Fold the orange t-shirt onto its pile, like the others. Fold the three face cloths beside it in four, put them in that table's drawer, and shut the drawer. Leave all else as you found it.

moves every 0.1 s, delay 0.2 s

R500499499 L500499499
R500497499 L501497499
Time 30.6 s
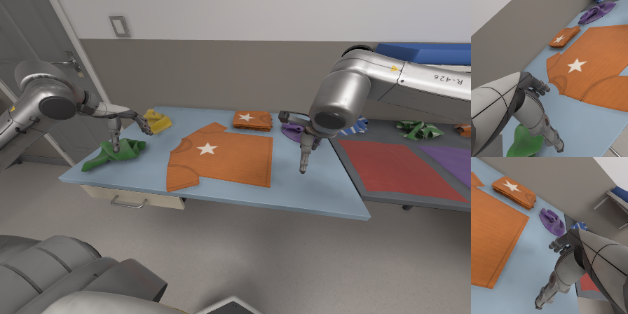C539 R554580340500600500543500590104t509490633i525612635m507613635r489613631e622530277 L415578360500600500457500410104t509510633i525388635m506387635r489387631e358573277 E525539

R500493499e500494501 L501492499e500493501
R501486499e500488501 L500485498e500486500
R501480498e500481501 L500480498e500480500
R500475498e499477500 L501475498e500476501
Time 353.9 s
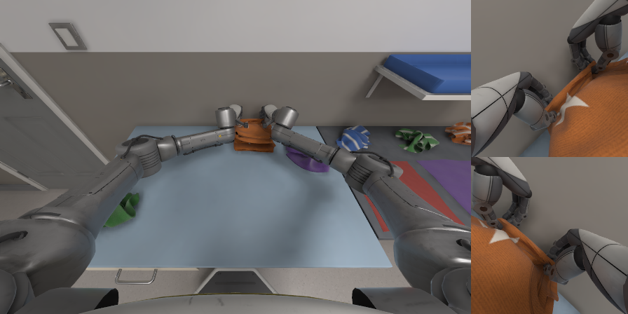C548 R541631427492591541476459588001t518548630i524565633m507566634r489567632e600595310 L506630426507591540476541412007t517458631i524436634m506434634r488435632e431589322 E500548

Rt499498501i500499500r500498500 Lt499501501i500500501m500500501r500502500
Rt498496502i500500501m500499500 Lt498503502i500499501r500502500
Rt498494503i500501501m500500501r500499500 Lt499505502r500503500
R500494498t498494502i500501501 L499495497i500499500
R500489496r500498500 L499490495t499505501
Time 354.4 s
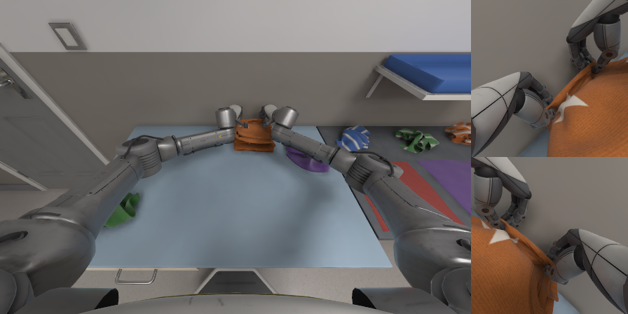C548 R540631427492591541476459588005t518545632i525566635m507565635r489563632e600595310 L506631426507591541476541412004t518456632i524437635m506435635r488438632e431589322 E500548

R500482493m500499500 L498484493t499505501
R501477491e510487502 L497479492
R503474489 L496475490i501499501e488487503
R505474489t500499501 L495475489m500500501e487485503
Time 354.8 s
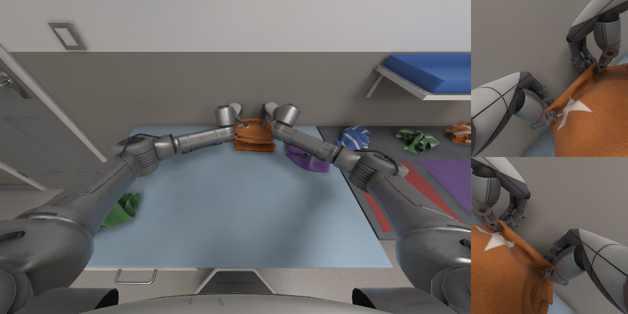C548 R541624424492591541476459588010t517540633i525566635m507565635r489562632e603592310 L505625424507591541476541412010t517462633i524436635m506435635r489439632e428586322 E500548

R508477488 L492477489t499505501i501496501m500496501r500491500
R509480488499500500500t499493501i500502500m500503500r500507500 L491480488
R506488491m500504500r500508500 L494488491499500499500i500497500
R502495496
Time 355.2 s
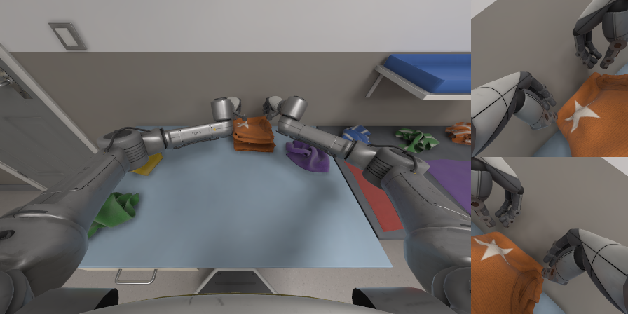C548 R544616420492591541476459588011t517539634i525566635m507565635r489562632e609587309 L503616420507591541476541412014t516464634i525433636m507434635r488435632e423582323 E500548

Lt500501500
hold
hold
R505496492497501501500 L493496492497499499500
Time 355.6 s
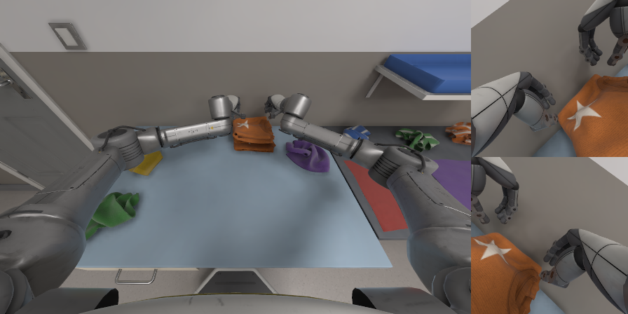C548 R545614419492591540476459588020t516533634i525568635m507569635r489569632e611586308 L502615418508591540476541412019t516467634i525431636m507431636r488430632e420581323 E500548

R512494484494502502500 L487495485494498498500
R519493477490502503500 L481494478490498496500
R522494472487503504500 L478494473487497496500
R522495471486504505500 L479494472486497495500
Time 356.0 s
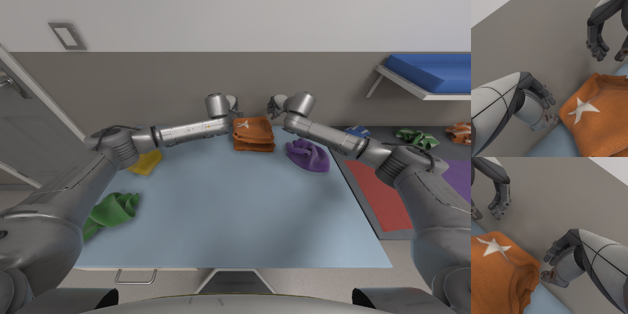C548 R548613415491593535479464591020t516533634i525568635m507569635r489569632e614584306 L499614414509593535479536409019t516467634i525431636m507431636r488430632e417580322 E500548

R519497471486504505500 L483496471486497495500e480488496
R515498471485503504500 L488498471485496496500
R512499470485504503500 L493500471485496496500
R510501471486504503500e511484494 L496501472486495496500
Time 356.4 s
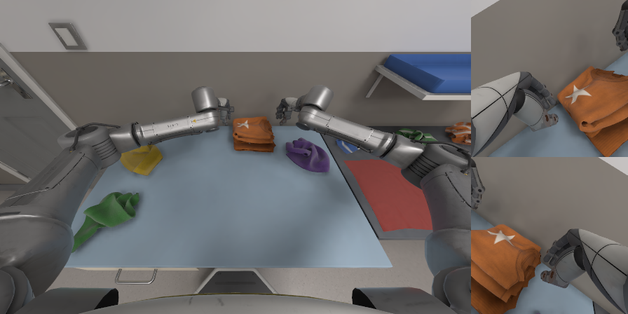C548 R557612401485598514486484598020t516533634i525568635m507569635r489569632e626575300 L491612400515598514486516402020t516467634i525431636m507431636r488430632e404575319 E500548

R509504471486505503500 L497504472486495496500
R508506472485505503500 L497506472485495496500
R507509472485505502500 L497509471485496497500
R505511472486504502500 L498511472486495497500
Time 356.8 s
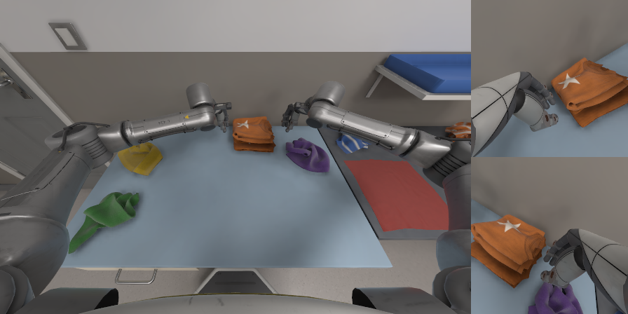C548 R561614388481598496493503600020t516533634i525568635m507569635r489569632e631570296 L489614388521598495493497400020t516467634i525431636m507431636r488430632e401575318 E500548

R504512472486504502500 L498512473487495497500
R502511477488504502500 L499510477489496497500e497501498
R501508484492503501500 L499508484491498498500e499501499
R500504491496501501500 L499504491495499499500e500503499
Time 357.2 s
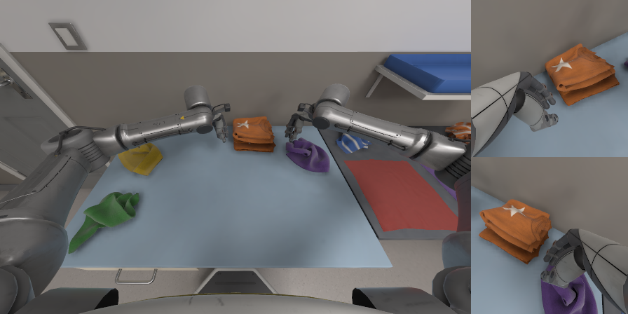C548 R563618377477595480499520598020t516533634i525568635m507569635r489569632e633569294 L489619378526595480499480402020t516467634i525431636m507431636r488430632e399576316 E500548

R500501497498500500500 Le501502500
hold
hold
R499499499 Li500499500
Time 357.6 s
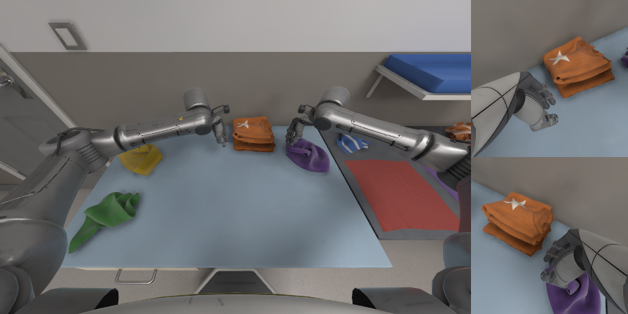C548 R563620374476594475500526597020t516533634i525568635m507569635r489569632e634569293 L489620374527593475500474403020t516467634i525431636m507431636r488430632e398577316 E500548

Lt501493500i501486502m500494502r500499500
Lt505469495i503460498m500470505r500487503
Lt511444480i503434485m500437498r497456500
Lt513438469i503431470m499424483r494428484
Lt510455470i500459477m498436472r493432474
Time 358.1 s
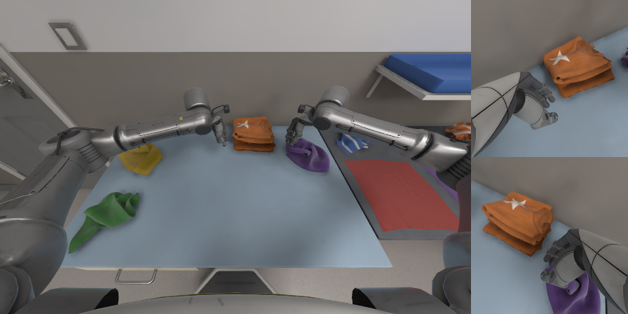C548 R563620374476594475500526597020t516533634i525568635m507569635r489569632e634569294 L489620374527593475500474403025t518451633i527405637m507414640r488423634e398577316 E500548

Lt505480484i500482485m498468481r495457475
Lt502494494i500495494m499489490r498489491
Lt500500499i501500500m500505504r500502501
Lt499504501i502512511m500555521r502533519
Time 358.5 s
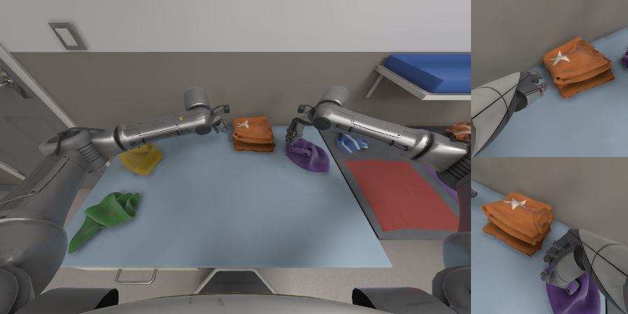C548 R563620374476594475500526597020t516533634i525568635m507569635r489569632e634569293 L489620374527593475500474403036t530398603i528350610m505340616r481347610e398577316 E500548

Lt498511501i503521516m501604498r505585510
Lt498513499i502524516m501604454r507606467
Lt498512499m500562437r506576439
Lt499508498i500508505r503528446
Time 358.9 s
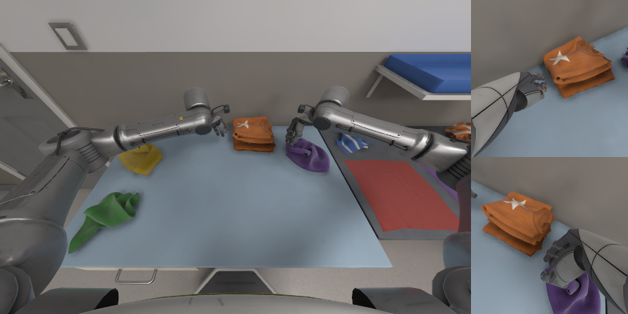C548 R563620374476594475500526597020t516533634i525568635m507569635r489569632e634569293 L489620374527593475500474403000t529403603i531364622m507421631r485409630e398577316 E500548

Lt499506500i500507504
Lt500502498i500506503r500500493
Ri500501500 Lt500502501m500500497r500499495
Rt501508499i501514502m500506502r500501500
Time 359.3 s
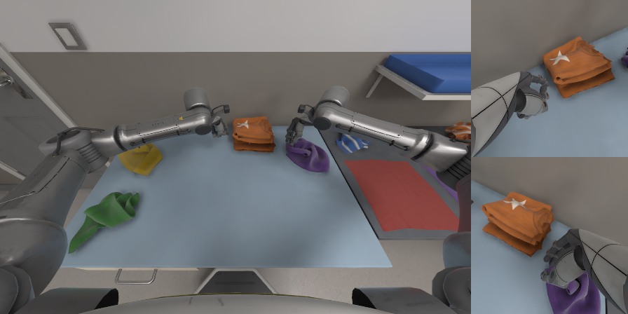C548 R563620374476594475500526597020t516533634i525568635m507569635r489569632e634569294 L489620374527593475500474403000t528413601i531378630m506457575r489461568e398577316 E500548

Rt505528495i503540499m500531506r499513503 Lt500501501
Rt511554481i504566485m499564498r497544500 Lt500501501m500500497
Rt513561470i503569470m498576483r494572484
Ri501542476m498563472r494568474
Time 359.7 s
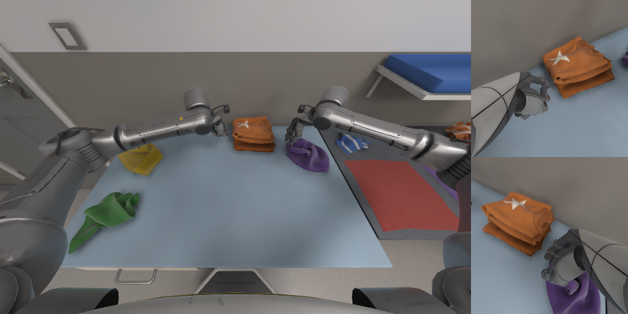C548 R563620374476594475500526597026t518549633i527595637m507587640r488577634e634569294 L489620374527593475500474403000t527414601i531381631m505457574r489460564e398577316 E500548

Rt506524480i500519484r495543475 Lm501500497
Rt501505495i500506493m499508493r498511491
Rt500499501i501500500m500488509r500498501
Rt499495502i502492508m500442523r502468519
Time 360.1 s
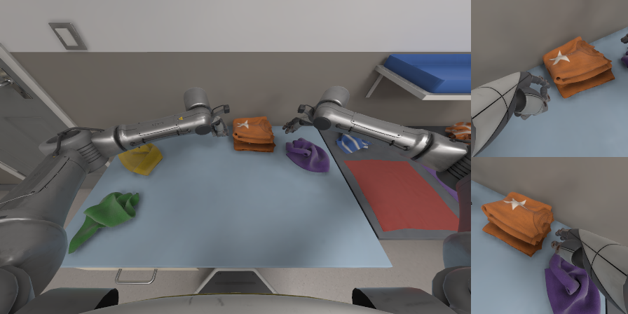C548 R563620374476594475500526597038t530602603i529650610m505662615r482653610e634569293 L489620374527593475500474403000t527414601i531381631m506457572r489460564e398577316 E500548

Rt498490500i502476519m501396496r505415510 Lm500500497
Rt498488498i502472519m501400451r507394467
Rt498489498m500440437r506423439
Rt500495496i500487506m500485457r503472446
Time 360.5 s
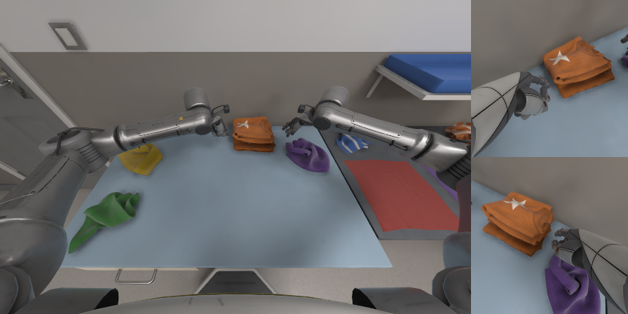C548 R563620374476594475500526597000t529596604i531637621m507577631r485591630e634569293 L489620374527593475500474403000t527415602i531381631m506457572r489460564e398577316 E500548

Rt499495500
Rt500497500r500500493
R499500499r500501494 L499500499
R499505500t500498501m500500497 L499505499
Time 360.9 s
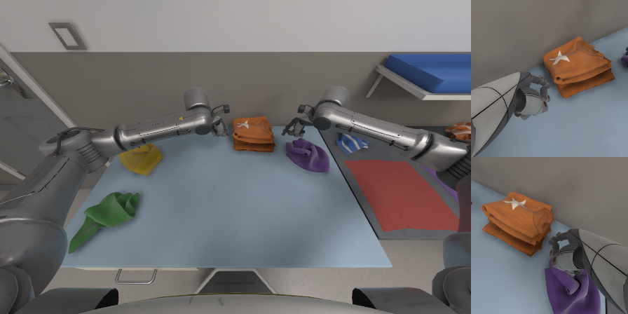C548 R563620374476594475500526597000t528589600i531619630m506542576r489539569e634569293 L489620374527593475500474403000t527415602i531381631m506456571r489460564e398577316 E500548

R500510501 L500511500
R499516503 L501517501
R499520503m501500497 L502520501
R498523503 L503523501
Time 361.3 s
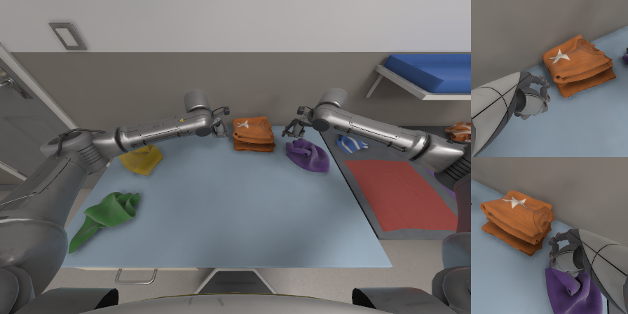C548 R563623375476594475500526597000t527586601i531618631m505542574r489540563e633571294 L489624375527593475500474403000t527415602i531381631m506456571r489460564e399579315 E500548

R498523501 L504523500
R497522500501501500500m500500497 L506521500
R497520499 L506520500
R496516499 L506517500
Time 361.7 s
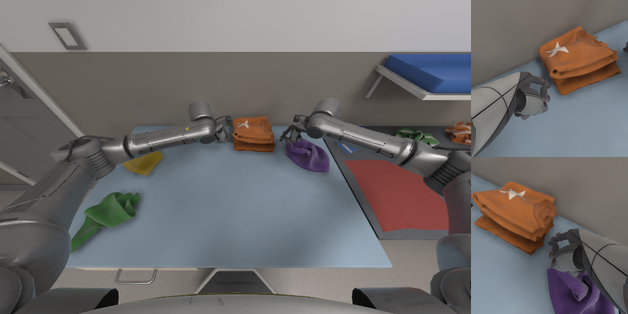C548 R563632376476594474500526596000t527586601i531618631m506542573r489540563e631576294 L491632375527593475500474403000t527415602i531381631m506456571r489460564e401584314 E500548

R496511499500500500500 L505512500
R497505499 L503506499
hold
hold
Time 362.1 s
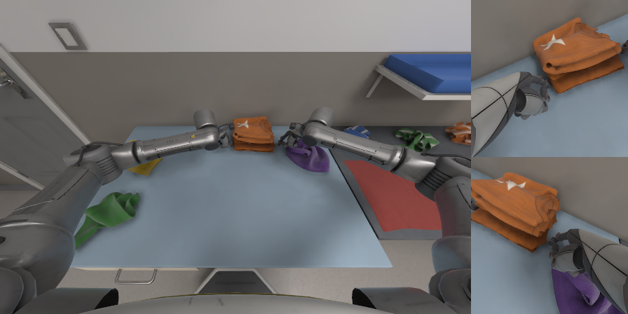C548 R561640376476594475501526597000t527586602i531618631m505542572r489540563e630580294 L494640376527593475500474403000t527415602i531381631m506456571r489460564e404588314 E500548

hold
Ri500500501 L499499499500500499500
R498499499 L500499499
L501499499
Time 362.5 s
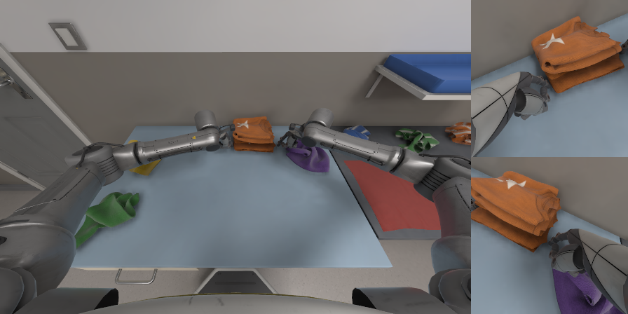C548 R561640376476594475501526597000t527586602i531619631m505542572r489540563e630580294 L494640376528593475500474403000t527415602i531381631m506456571r489460564e404589314 E500548

R497499499i501500500
L501499499
R498499499 L501499499
R497499499i501501499 L501499499
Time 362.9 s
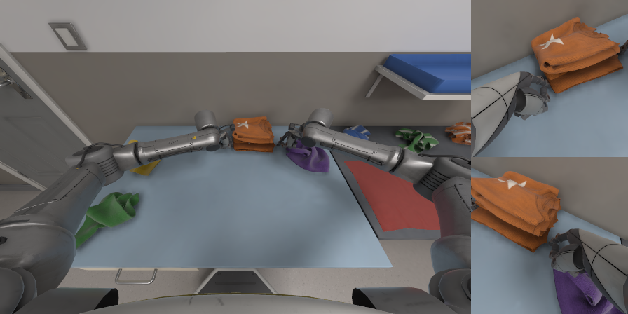C548 R561640376476594475501526597000t527586602i531618632m505542572r489540563e629581294 L494640376528593475500474403000t527415602i531381631m506456571r489460564e404589314 E500548

L501499499
Ri502501499 L501499499
R498499499
L501499499
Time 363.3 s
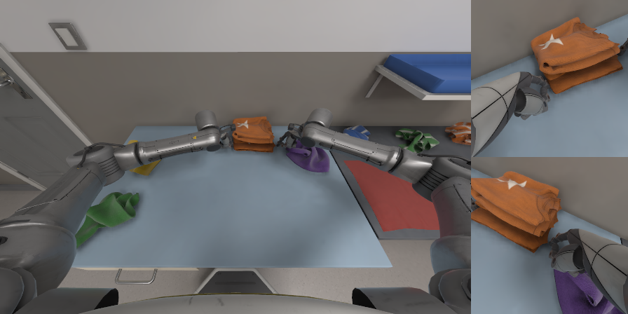C548 R560640376476594475501526597000t527586602i530619631m505542572r489540563e629581294 L494640376528593475500474403000t527415602i530381631m506456571r489460564e404589314 E500548

R497499499i503501500 Li503500500
L501499499
Ri504500500
Li504500500
hold
Ri505500499 Li505500500
hold
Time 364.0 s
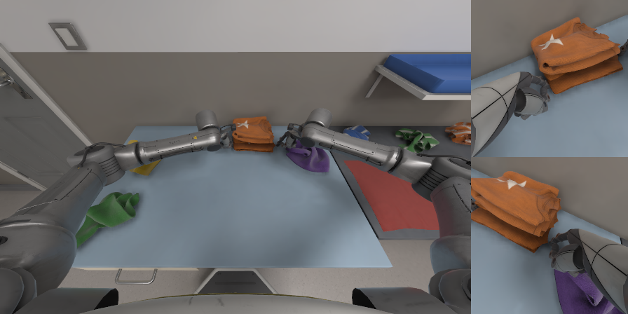C548 R560640376476594475502526597000t527586602i530619631m505542572r489540563e629581294 L495640376528593475501474403000t527415602i530382631m506456571r489460564e405589314 E500548

hold
R497499499i505499500 L502499499
R496499499 Li505500500
Ri505498501
R497499502 L502499501i506500499
R497499505i506499501 L503499504i506499499
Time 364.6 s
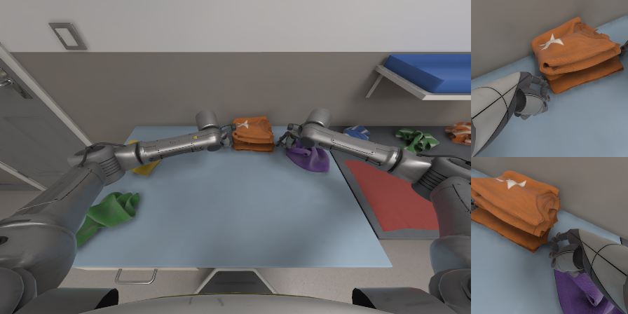C548 R560640377476594475502526597000t527586602i530618630m505542572r489540563e629581295 L495640376528593475501474403000t527415602i530382632m506456571r489460564e405589314 E500548

R496499506i506501500 L503499506
R496499506 L502499506
R497499506i506502499 L502499506i507500500
R497498506i505502499 L502498506
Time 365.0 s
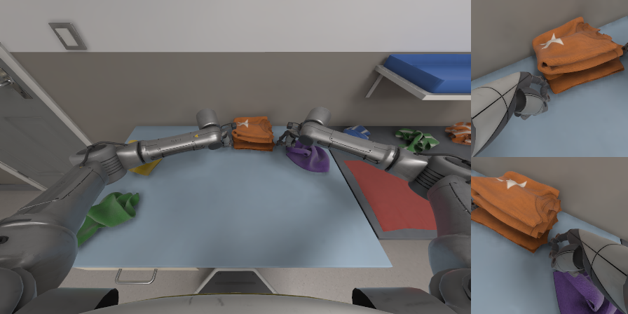C548 R560640379476594475502526597000t527586602i530617632m505542572r489540563e628581296 L495640378528593475502474403000t527415602i530381631m506456571r489460564e406589315 E500548

R498498506i503502499 L501498506i503500500
R498499506 L501498506i502500499
R498499507i502502499 L500499507
R498499507i501501499 L500499507i500500499
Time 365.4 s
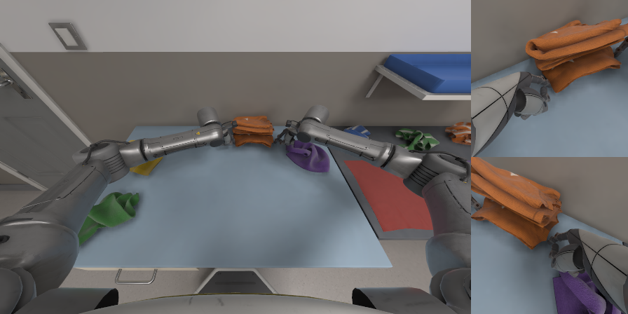C548 R559640382476594475501526597000t527586602i536619631m505542572r489540563e626581298 L496640381528593475500474403000t527415602i536381631m506456571r489460564e408588316 E500548

R498498506i499500500 L501499506
R498498505i499500500 L502499505i499500500
R498498503i498499500 L501499503i498501501
R498499501i498500500 Li498501501
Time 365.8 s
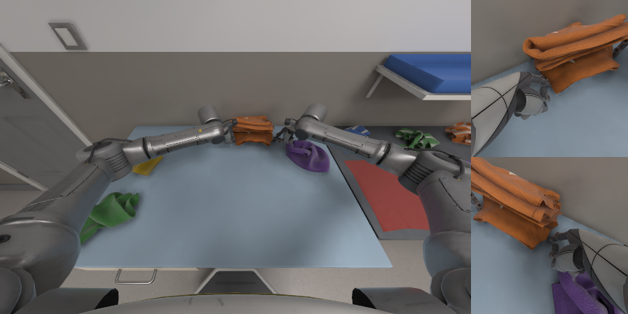C548 R559640385476594475501526597000t527586602i536620631m505542572r489540563e624581299 L496640384528593475500474404000t527415602i535382630m506456571r489460564e410587317 E500548

Ri497499500 Li498500500
Ri497500500 Li497498500
Ri497500500
hold
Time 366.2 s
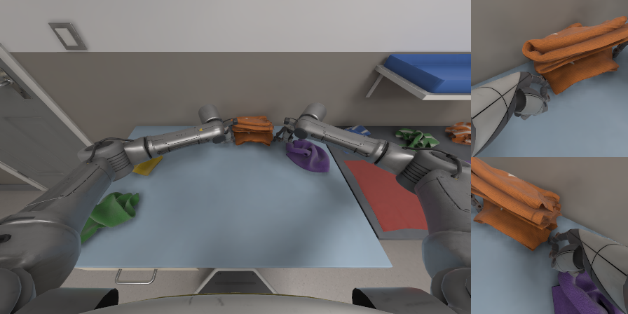C548 R558640386475594475501526597000t527586602i532618631m505542572r489540563e623581300 L496640385528593475500474403000t527415602i532383631m506456571r489460564e411587317 E500548

Ri500500501
Ri501500500
Li501500499
hold
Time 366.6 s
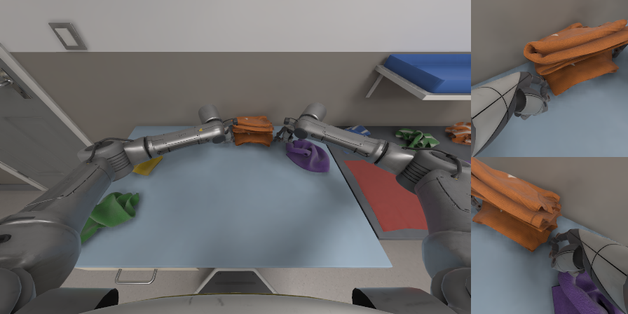C548 R558640386476594475501526597000t527586602i530619631m505542572r489540563e623581300 L496640385528593475500474403000t527415602i530381631m506456571r489460564e411587317 E500548

hold
Li501499500
R500499499 Li501500500
R501499499 L498498499i501500500
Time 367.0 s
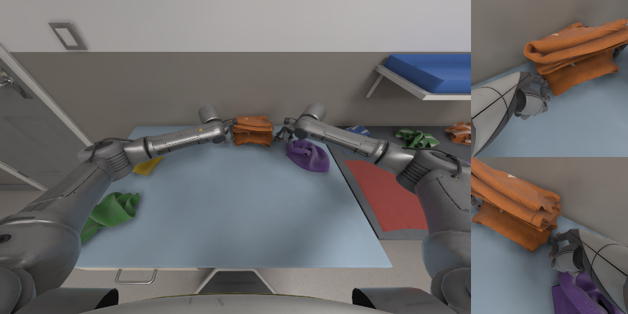C548 R558640386476594475501526597000t527586602i531619631m505542572r489540563e623581300 L496640385528593475500474403000t527415602i530382631m506456571r489460564e411587317 E500548

R502499499 L497498499i501499500
R503499499 L496499499
R503499499 L496499499
R503499499 L497499499
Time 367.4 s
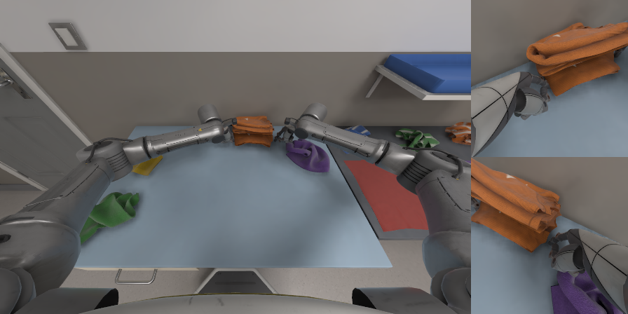C548 R559640386476594475501526597000t527586602i531619631m505542572r489540563e624581300 L495640385528593475500474403000t527415602i531381631m506456571r489460564e410587317 E500548

L497499499
hold
R500498499
hold
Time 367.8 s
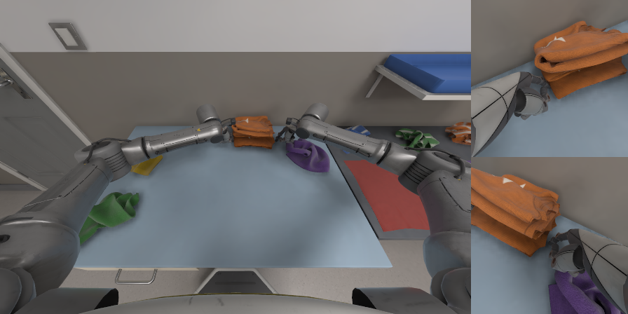C548 R560640386476594475501526597000t527586602i531619631m505542572r489540563e624581300 L494640385528593475500474403000t527415602i531381631m506456571r489460564e409587317 E500548

hold
hold
hold
Li500500499
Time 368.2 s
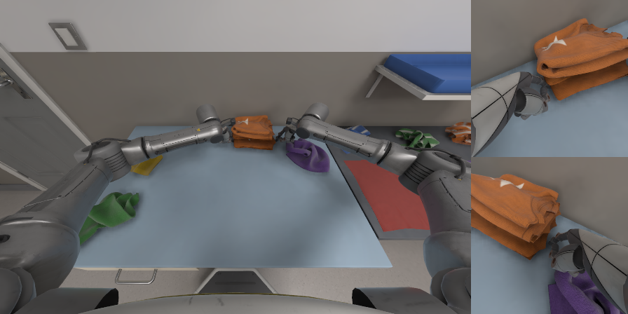C548 R560640386476594475501526597000t527586602i531619631m505542572r489540563e624581299 L494640385528593475500474403000t527415602i531381631m506456571r489460564e409587317 E500548

Ri500499501
hold
Li499500500
Ri501500500 Li500501501
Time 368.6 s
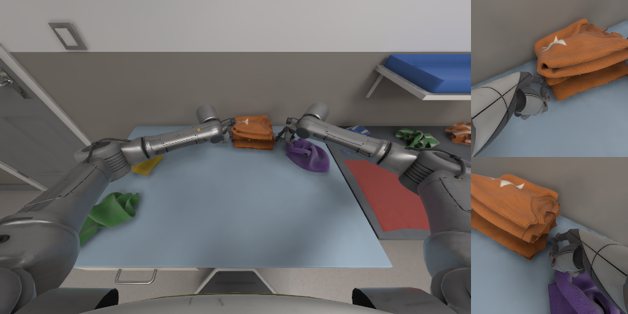C548 R560640386476594475501526597000t527586602i531619631m505542572r489540563e624581299 L494640385528593475500474403000t527415602i531382631m506456571r489460564e409587317 E500548

hold
Ri501501499 Li501500500
Li501498500
hold
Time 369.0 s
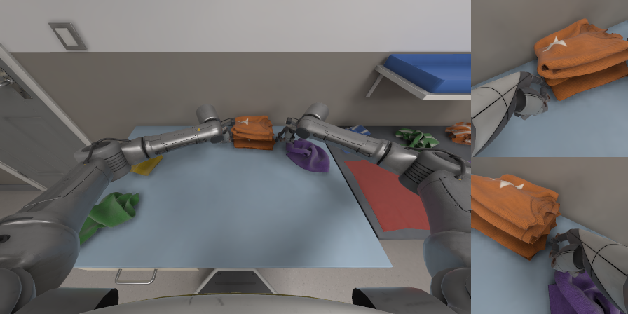C548 R560640386476594475501526597000t527586602i531618631m505542572r489540563e624581299 L494640385528593475500474403000t527415602i530383631m506456571r489460564e409587317 E500548

R502498498 L496499497
R507497496 L490497495i501499499
R509496493501499500500 L487497491501500501500
R508496488502499500500 L489497486503500501500i500501500
R505498482503500500500 L493499481504500500500
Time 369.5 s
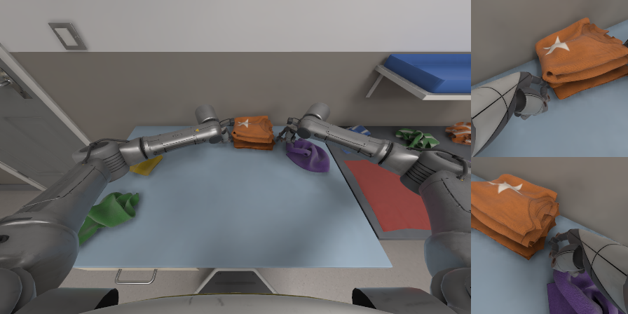C548 R562640385476594475501526597000t527586602i531619631m505542572r489540563e626580298 L492640384528593475500474403000t527415602i531381631m506456571r489460564e406587315 E500548

R502500475503500500500 L496500477505500500500
R499500471504500500500 L499502474506500501500
R499501469504500500500 L500503473506501501500
R498502469504500500500 L501503475506501500500e491510489
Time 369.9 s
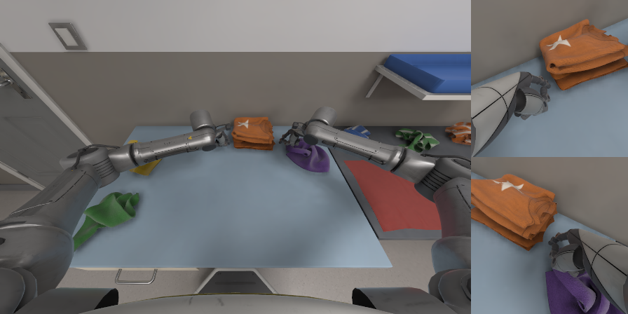C548 R564639377476595479500521598000t527586602i532619631m505542572r489540563e633581290 L490640376527595482500481402000t527415602i531382631m506456571r489460564e399591310 E500548

R497503472506500500500 L501504478507500500500e493510490
R492504474508500500500 L505505480509500501500
R485506475509499501500 L511507481510500501500
R480508479510499501500 L516508484511500501500
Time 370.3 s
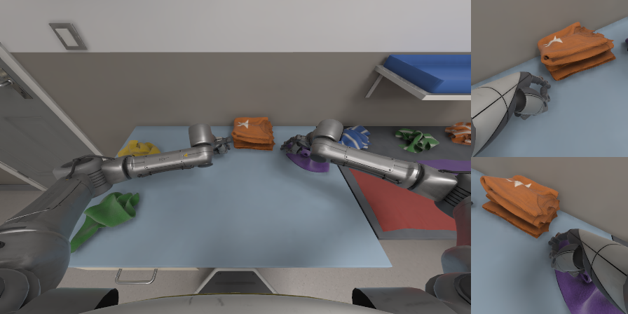C548 R564640367476596486500514599000t527586602i532619631m505542572r489540563e637583283 L490641368526596490500490401000t527415602i531382631m506456571r489460564e396594307 E500548

R478509485512500500500 L517508489511500501500
R476510492513500500500 L518508495511500500500
R475510497513500500500e485533493 L519509499511500500500
R478510501512500500500e484529495 L517508502510500501500
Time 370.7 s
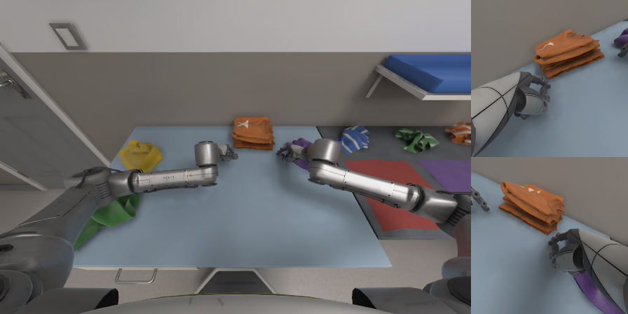C548 R555644358476597503500497600000t527586602i532619631m505542572r489540563e636597274 L497645362525597507500508400000t527415602i531382631m506456571r489460564e401605303 E500548

R483508503510500500500 L514505504508500501500
R488505503507500500500 L509503503505500500500
hold
hold
